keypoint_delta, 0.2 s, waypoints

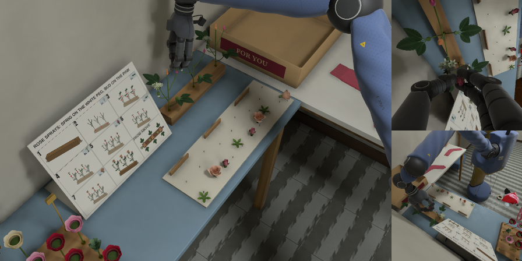R -68 957 1045, -16 96 -23, 45 -14 -88, 0, tips 0 -10 176, 15 9 177, -15 7 178. Base. Camera 1183, 0 78 62, 100 0 0

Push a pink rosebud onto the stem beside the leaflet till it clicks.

R500498500499500500499500500t500502499i500499499m500498500 B500500500
